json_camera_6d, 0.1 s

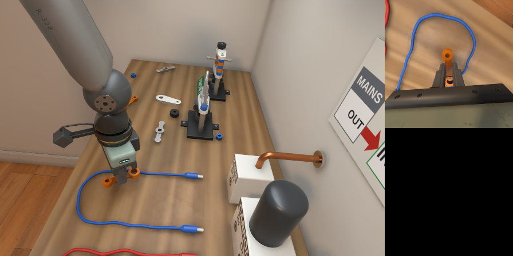R -164 108 546, -10 76 65, -50 -60 62, 13. Base. Camera 493, 10 -76 -64
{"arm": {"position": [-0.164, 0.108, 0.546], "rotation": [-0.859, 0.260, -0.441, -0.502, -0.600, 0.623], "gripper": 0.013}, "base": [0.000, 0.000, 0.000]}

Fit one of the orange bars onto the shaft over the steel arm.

{"arm": {"position": [-0.135, 0.064, 0.549], "rotation": [-0.788, 0.333, -0.517, -0.606, -0.563, 0.562], "gripper": 0.000}, "base": [0.000, 0.000, 0.000]}
